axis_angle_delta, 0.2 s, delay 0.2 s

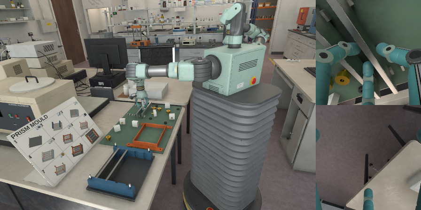R 285 -301 372, 0 0 -100, 72 70 0, 142, tips 0 -82 147, 71 41 147, -71 41 147. L 558 292 43, 0 0 -100, 77 64 -1, 28, tips 0 22 146, 19 -11 146, -19 -11 146. Base. Camera -598 861 692, 76 -47 -44, -55 -84 -6

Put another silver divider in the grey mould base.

right position: 0.0 0.0 0.0; rotation: -1.00 0.04 -0.07 0.1
left position: 0.0 0.1 0.0; gripper: 1.9; thumb: 0.0 -0.5 0.0; index: -0.4 0.2 0.0; middle: 0.3 0.2 0.0
base: 0.0 0.0 0.0
